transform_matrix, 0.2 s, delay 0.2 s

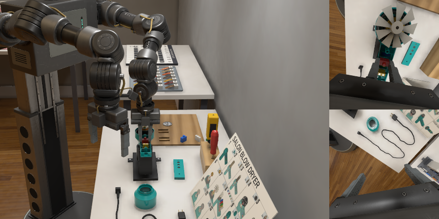R 670 -369 349, 0 0 -100, 100 -5 0, 110. L 531 -9 160, -1 0 -100, 78 62 0, 25. Base. Camera 1304 -1054 900, -50 76 -43, 83 56 2
right matrix: 0.048 0.999 0.003 0.670 0.999 -0.048 -0.001 -0.369 -0.001 0.003 -1.000 0.349; gripper: 0.110
left matrix: -0.622 0.783 -0.005 0.531 0.783 0.622 0.002 -0.009 0.005 -0.003 -1.000 0.160; gripper: 0.025
base: 0.000 0.000 0.000

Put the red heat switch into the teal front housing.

right matrix: 0.048 0.999 0.003 0.670 0.999 -0.048 -0.002 -0.369 -0.001 0.003 -1.000 0.349
left matrix: -0.622 0.783 -0.005 0.531 0.783 0.622 0.002 -0.008 0.004 -0.003 -1.000 0.160; gripper: 0.040
